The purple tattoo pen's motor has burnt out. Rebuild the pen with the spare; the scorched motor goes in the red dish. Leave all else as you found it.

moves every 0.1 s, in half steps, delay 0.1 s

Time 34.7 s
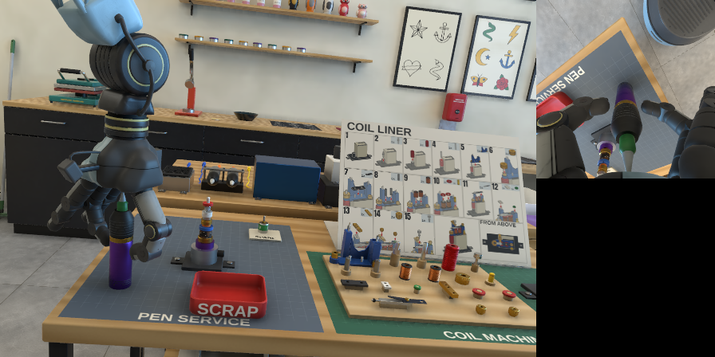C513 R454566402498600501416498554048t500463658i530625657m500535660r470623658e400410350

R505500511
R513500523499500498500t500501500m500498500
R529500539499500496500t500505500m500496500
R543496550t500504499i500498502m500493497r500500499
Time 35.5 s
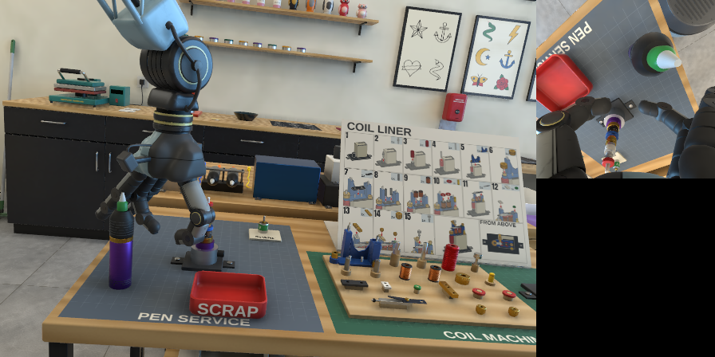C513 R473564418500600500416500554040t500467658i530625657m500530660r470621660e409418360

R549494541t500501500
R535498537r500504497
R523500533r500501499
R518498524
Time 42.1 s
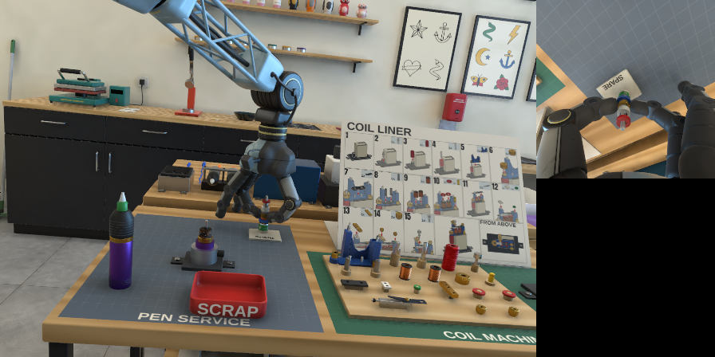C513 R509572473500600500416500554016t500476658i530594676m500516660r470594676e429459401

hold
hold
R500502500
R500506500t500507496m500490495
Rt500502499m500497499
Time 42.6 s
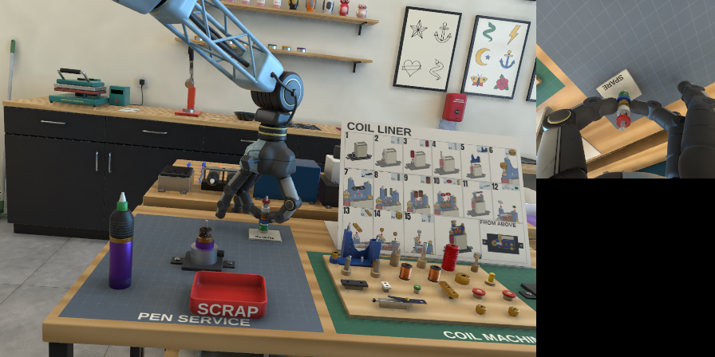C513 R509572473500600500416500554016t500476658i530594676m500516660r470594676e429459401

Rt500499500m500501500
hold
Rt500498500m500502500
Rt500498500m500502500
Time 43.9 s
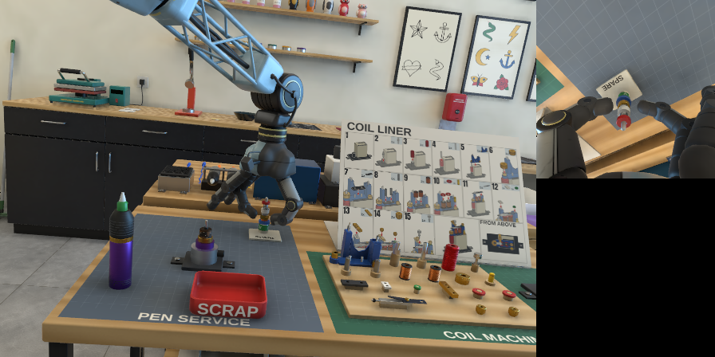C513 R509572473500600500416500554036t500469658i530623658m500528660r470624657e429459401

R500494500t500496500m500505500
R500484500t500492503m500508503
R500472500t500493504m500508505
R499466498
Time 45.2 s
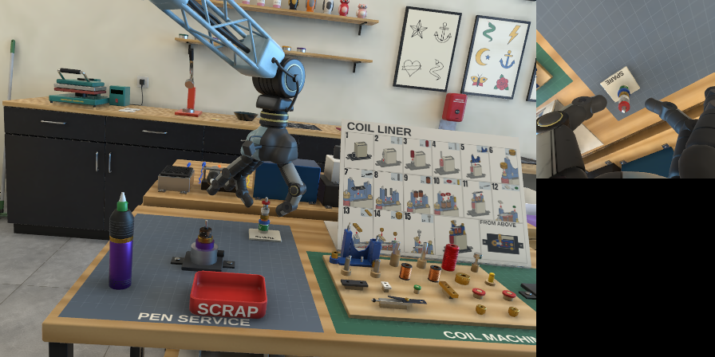C513 R509565473500600500416500554070t500454669i530624657m500547671r470624657e428455401

Rt500463505m500537503
Rt500477500m500520499
Rt500488498
Rt500493498
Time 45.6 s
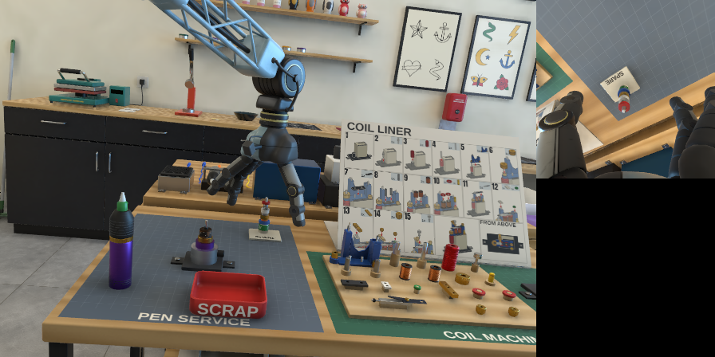C513 R509565473500600500416500554152t500411677i530624657m500590678r470624657e428455401

hold
R496498495t500502499m500496500
R491498486t500506499m500493500
R482496468t500509500m500490500
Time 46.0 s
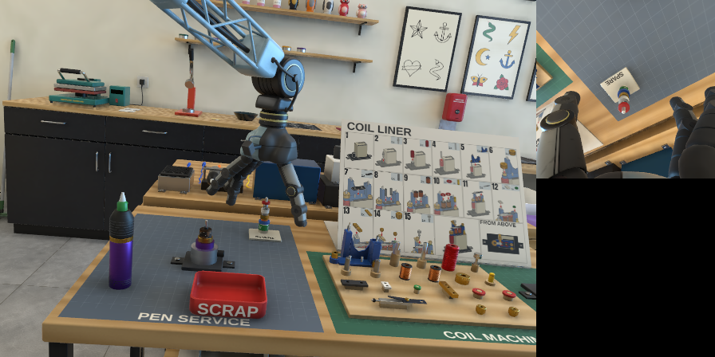C513 R508565471500600500416500554151t500412676i530624657m500586678r470624657e428453400

R472494450t500510500m500490500
R464490440t500510500m500490500
R463492434t500508500m500490500
R462492432499500503500t500507499m500490499
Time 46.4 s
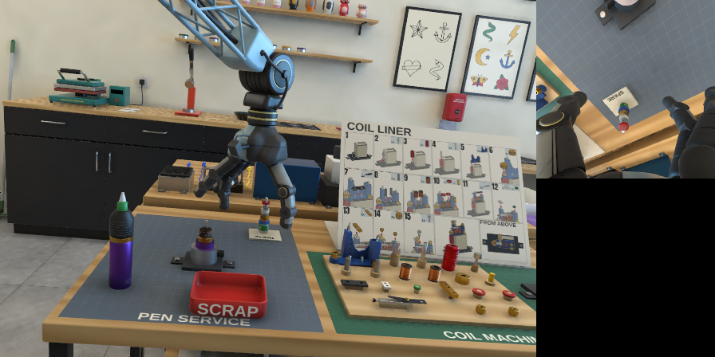C513 R501563459501600500416501554127t500423677i530624657m500573679r470624657e425443389

R460492431t500506499m500489499e484458442
R460492433t500506500m500489500
R462494430t500507500m500489500
R463494434t500508500m500489500
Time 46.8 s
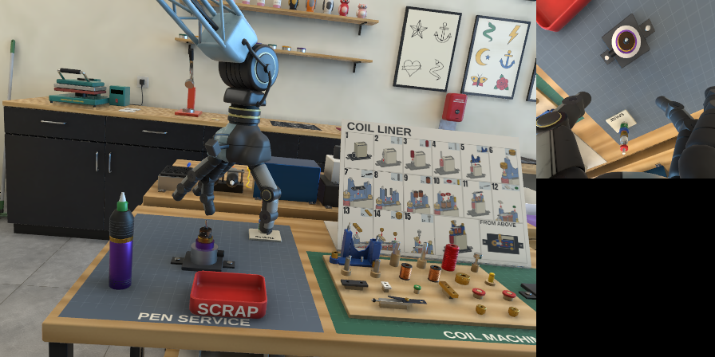C513 R494562446500600500416501554109t500429676i530624657m500562678r470624657e422435379

R464496440t500509500m500489500
R469498447t500509500m500489500
R471504455t500509500m500488500
R477506465t500509500m500488500
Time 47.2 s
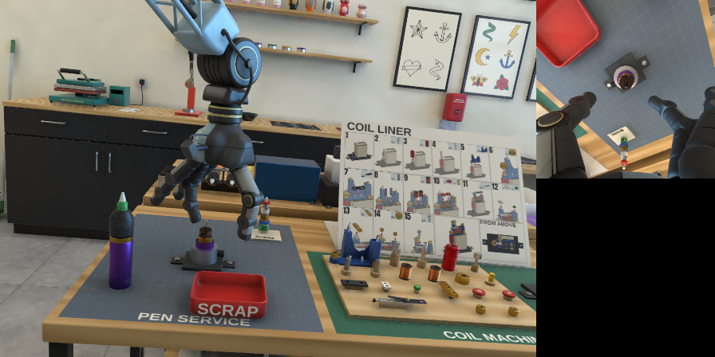C513 R486562433500600500416500554087t500438676i530624657m500548678r470624657e417427370

R483508474t500509499m500488500
R490504482t500509500m500495500
Rt500509500m500495500
R499500498t500510500m500494500
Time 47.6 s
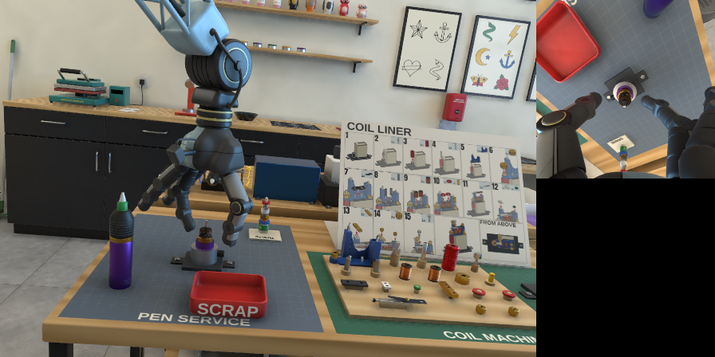C513 R483563428500600500416500554065t500448676i530624657m500537678r470624657e415424366

Rt500511500m500491500
Rt500512500m500489500
Rt500512500m500488500
Rt500512500m500490500
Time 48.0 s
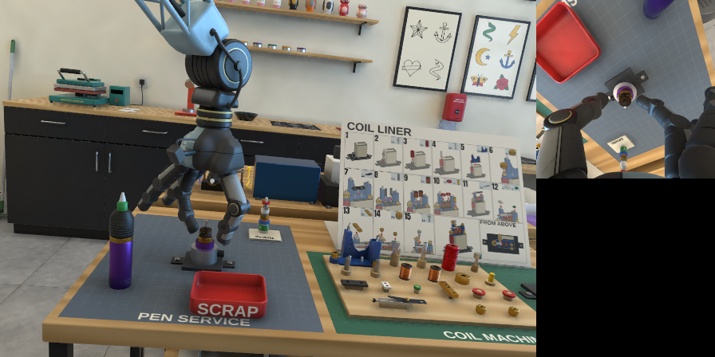C513 R483563428500600500416500554043t500460676i530624657m500527678r470624657e415424366

Rt500512500m500495500
Rt500512500m500497500
Rt500502499m500497499
Rt500508497i500497503m500485495r500498502
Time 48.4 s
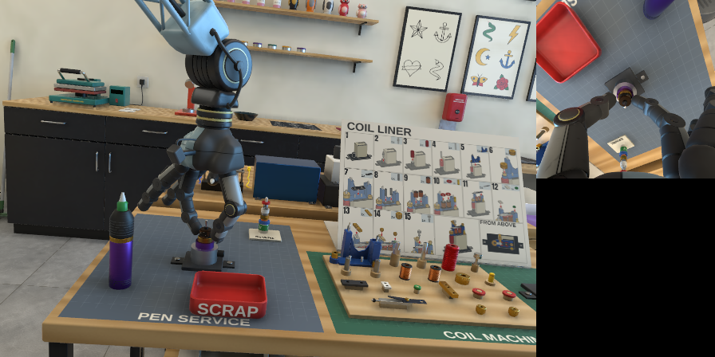C513 R483563428500600500416500554023t500473676i530624657m500520678r470624657e415425366

Rt500503500i500501500m500499500r500500499
Rt500503501m500501501
Rt500503499i500499500m500493497r500500499
Rt500511496i500494505m500478491r500499501
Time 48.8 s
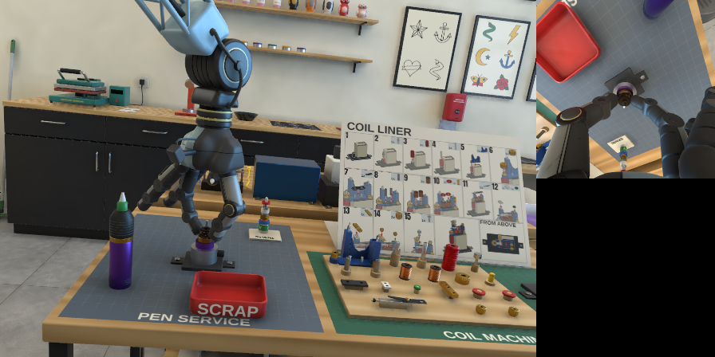C513 R483563428500600500416500554019t500476676i530625657m500519678r470620661e415424366

Rt500518492i500493506m500467484r500497503
Rt500517493i500492506m500470485r500494504
Rt500518493i500492506m500471486r500493505
R502494499t500517494i500492506m500472487r500492505
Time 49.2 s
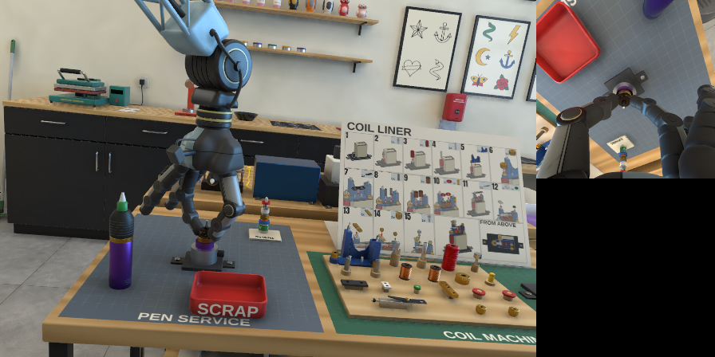C513 R483563428500600500416500554015t500477675i530616664m500516677r470614666e415425366

R502488499t500516494i500492505m500473488r500492505
R502480499t500515494i500492505m500474488r500492505
R500472500t500513495i500492505m500476489r500492505
R502468493t500512496i500492505m500478491r500492504
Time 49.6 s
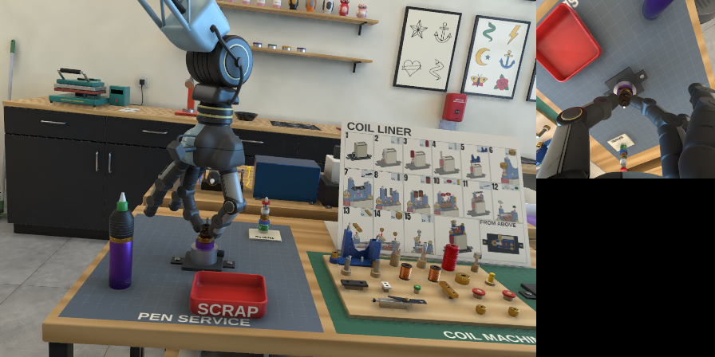C513 R483561428500600500416500555015t500477675i530607670m500516678r470605671e414424366

R507470483t500510496i500492504m500480491
R517470461i500494503m500482492r500496502
R528468435t500509497i500495502m500483493r500496502
R538484413i500496502e495506445
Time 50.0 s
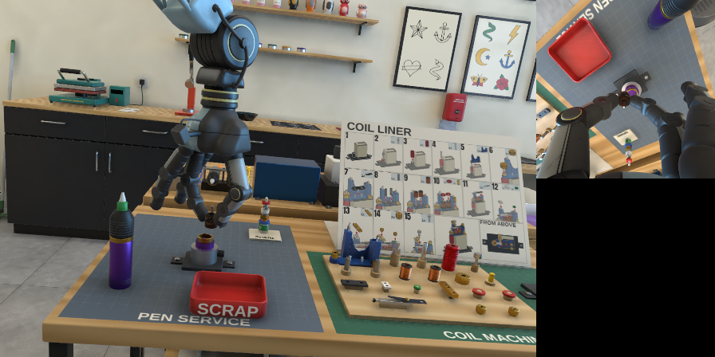C513 R487553420500600499416500554015t500477675i530598675m500516678r470598675e411420360

R544510400r500497501e504522440
R544532405
R536542420
R523542447499500498500
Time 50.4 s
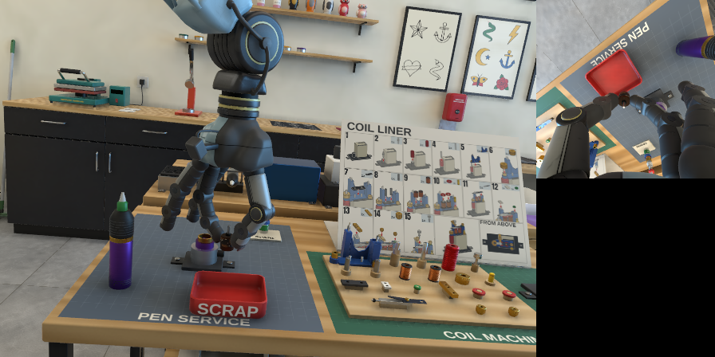C513 R495558400499600500416499554016t500477675i530595676m500516678r470594676e413426349

R512536471
R505522490
hold
R498502501
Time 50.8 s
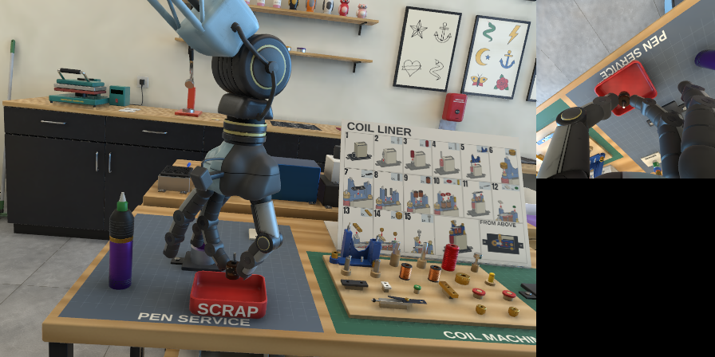C513 R497563396500600500416500554016t500477675i530595676m500516678r470594676e415429348

R498500501
hold
R500506500
R500520500
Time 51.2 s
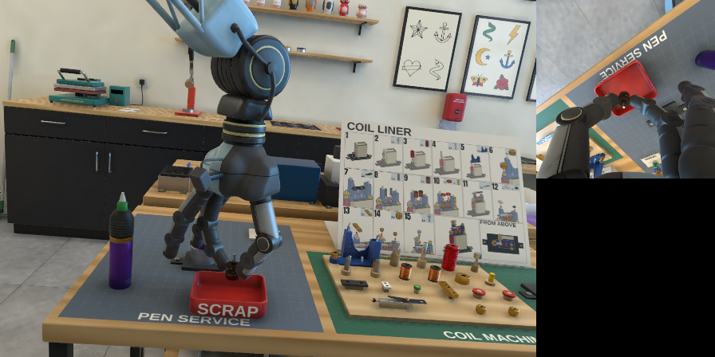C513 R497564396500600500416500554016t500477675i530595676m500516678r470595676e415429348

R500532500
R499540498
R499536498
R500524500
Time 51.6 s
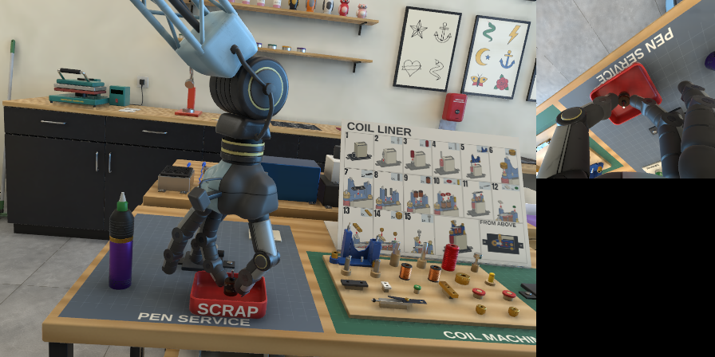C513 R497572396500600500416500554016t500477675i530595676m500516678r470595676e417434348

R500512500t500504499m500492497
R500504500t500499500m500499500
Rm500501500
hold
Rt500499500m500501500
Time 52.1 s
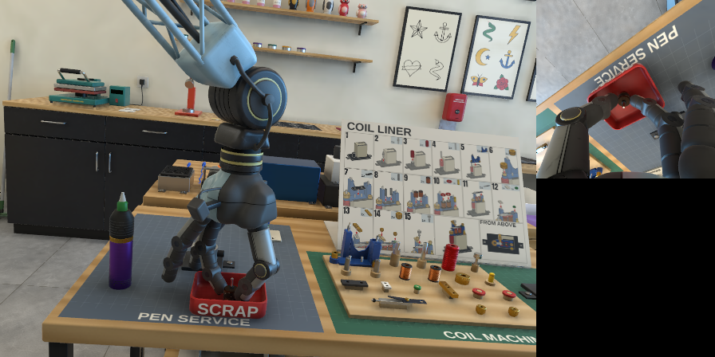C513 R497573396500600500416500554019t500475675i530595676m500517678r470595676e418434349

hold
Rt500495500i500502499m500505500r500502499
Rt500493500i500516492m500510500r500515492
Rt500495500i500519489m500508500r500520489
Rt500498500i500516490r500520488
Rt500501500i500512491m500501500r500515489
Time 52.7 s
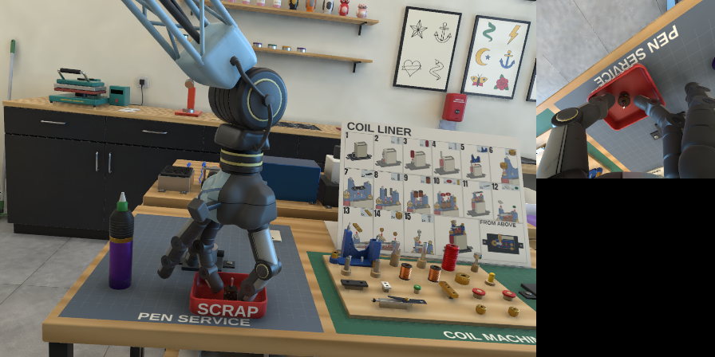C513 R497573396500600500416500554032t500469676i530607670m500525678r470607670e418434349

Rt500502500i500512491r500510492
Ri500510492r500507494
hold
hold
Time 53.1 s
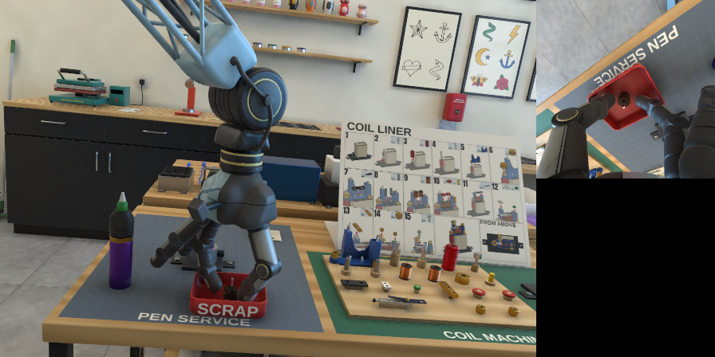C513 R497573396500600500416500554032t500471676i530624658m500526678r470623658e418434349

R500488500i500502498r500501499
R500472500
R500450506502500499500
R503438516t500498500i500503497m500502500
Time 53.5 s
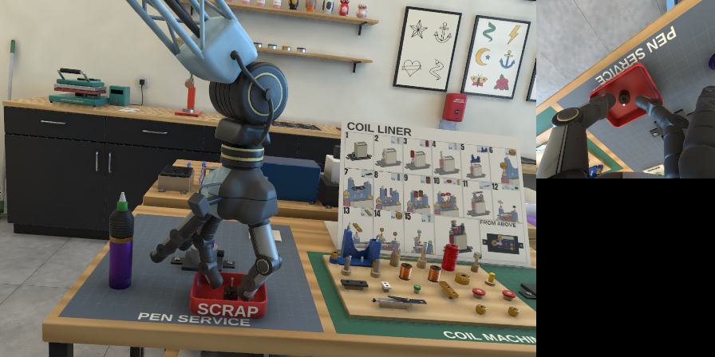C513 R497571396500600500416500554032t500471676i530623659m500526678r470624657e417433348

R506446540501500502500t500495500m500506500
R511466570t500494500m500506500e510504532
R516480600501500502500
R519484616501500502500
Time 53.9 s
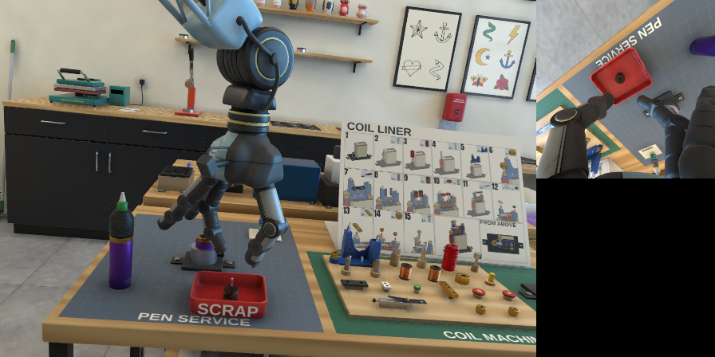C513 R499560404500600501416499554040t500467676i530622659m500531678r470624657e416429352

R519484622501500502500
R519484622501500502500
R519486620503500501500
R519486622503500501500
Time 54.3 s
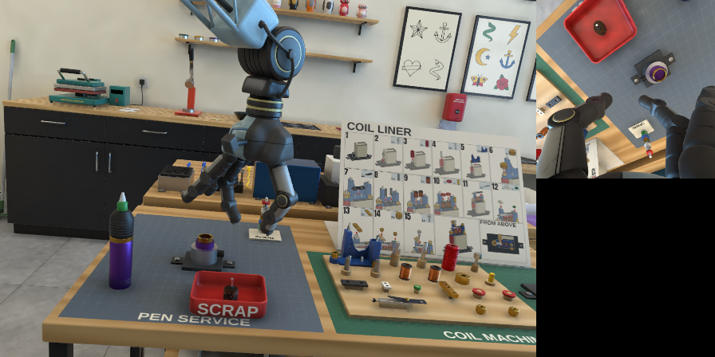C513 R503556433498600501416497555044t500465676i530622659m500533678r470624657e423437372

R519486622503500501500
R519486620
R517488608501498502500
R516488591e511548568
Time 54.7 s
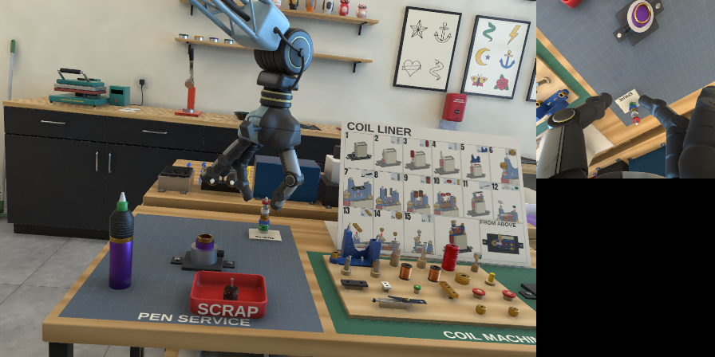C513 R507553457496600502416496554044t500465676i530622659m500533678r470624657e426444387

R511492563502500499500e505532544
R505496536
R501496516
hold
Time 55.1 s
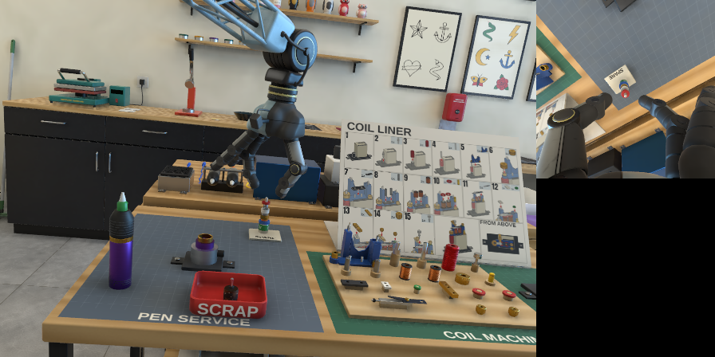C513 R510551472495600503416495554044t500465676i530622659m500533678r470624657e427451398

hold
hold
R500510500
R502522499t500501500i500502498m500498500
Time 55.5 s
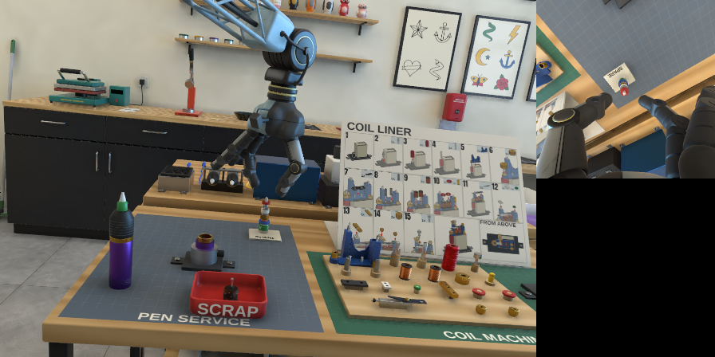C513 R510551472496600503416495554044t500465676i530622659m500533678r470624657e427451399

R502538499m500499500
R500550500t500506499i500501499m500489498r500498502
R500560500t500501500i500503497m500499500r500501500
R500562500m500499500
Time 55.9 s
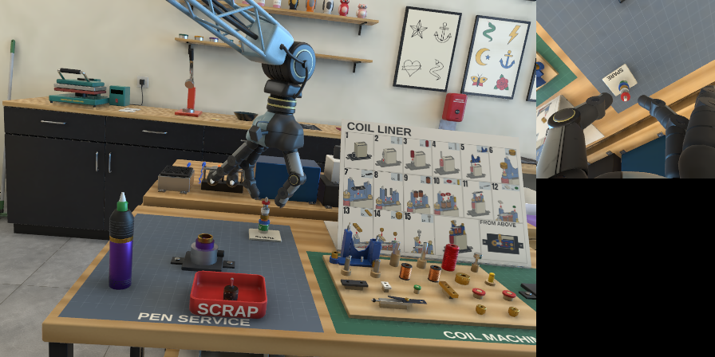C513 R510560472496600503416495554036t500467675i530621660m500527677r470624658e429457400

R500552500t500509498i500502498m500487496r500498502
R500542500t500501500i500505496m500501500r500499500
R500530500m500503501r500501499
R499520498t500499501i500504496m500503502
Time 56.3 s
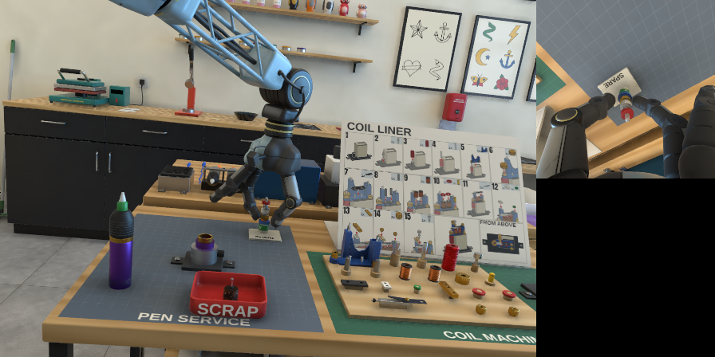C513 R510571472496600503416495554029t500471675i530622659m500523676r470622660e430462401

R499510498t500503501m500496501
Rt500507501m500491501
Rt500510500m500495500
Rt500505500m500495500
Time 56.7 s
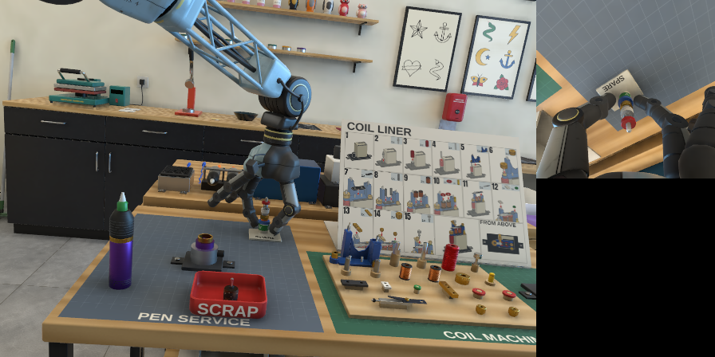C513 R510573472496600503416495554027t500472676i530624657m500522678r470623659e430463401

Rt500505500m500496500
Rt500504498i500499501m500492497r500501499
Rt500514494i500495505m500478490r500498501
Rt500522490i500493506m500465482r500494505
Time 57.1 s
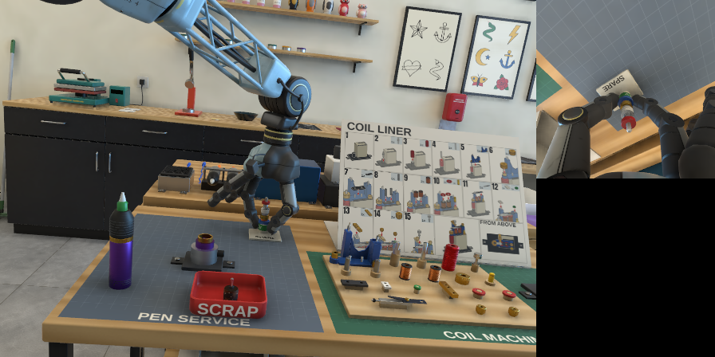C513 R510573472496600503416495554017t500478676i530624657m500519678r470622659e430462401

R500498500t500525489i500493506m500463480r500492506
R500490500i500492506m500463480r500493505
R500478500i500492506m500463480r500496503
R497460499t500524489i500492506r500499501
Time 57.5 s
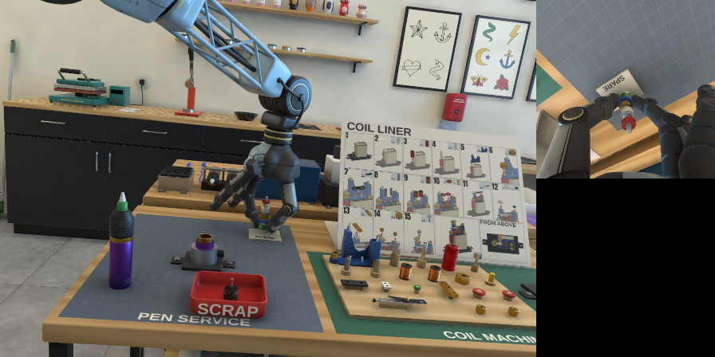C513 R510572472496600503416495554014t500479675i530615665m500517677r470608670e430461401

R497448497i500492505
R491448484i500492505
R482458468e494458460
R469472447i500493504r500499500
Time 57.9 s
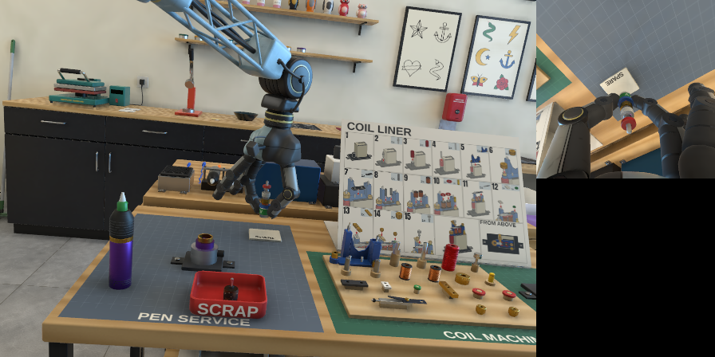C513 R509562470496600503416495554014t500479675i530606671m500517677r470609670e428453396

R459484429
R452488421
R449488417i500497501r500495503
R449490415r500493504
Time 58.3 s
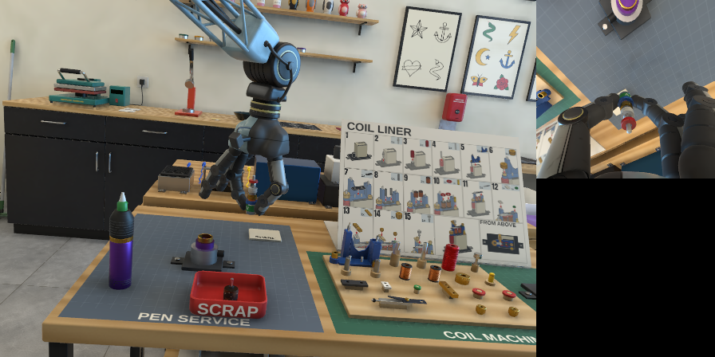C513 R501559457496600503416495554014t500479675i530600674m500517677r470607670e425442384

R449490415i500498501
R452490419i500497501
R455490424r500497501
R464496440
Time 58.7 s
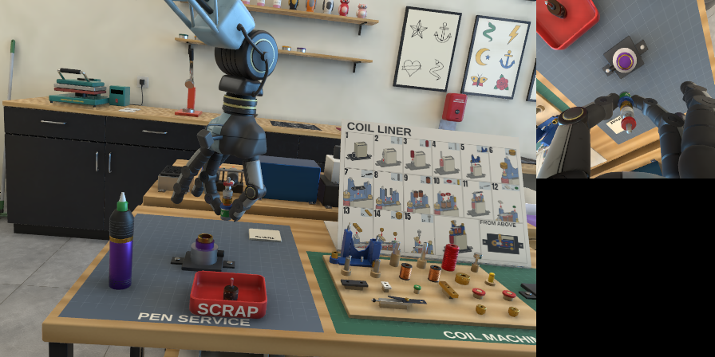C513 R488557437497600503416495554014t500479675i530596676m500517677r470601674e416427367

R474504456i500499500r500497501
R484514476r500496502
R495518491
R499512498
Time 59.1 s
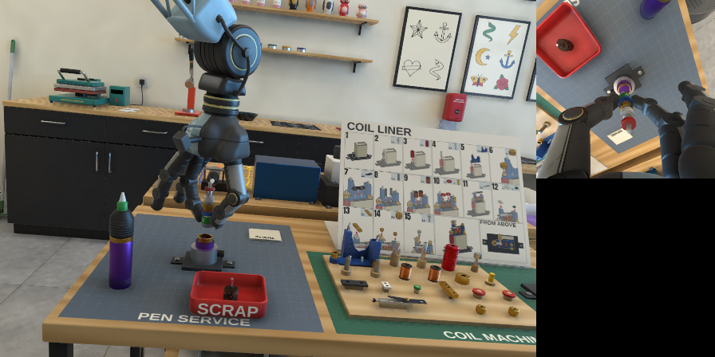C513 R483558428496600503416495554014t500479675i530595676m500517677r470597675e414424363

hold
hold
hold
R500500500
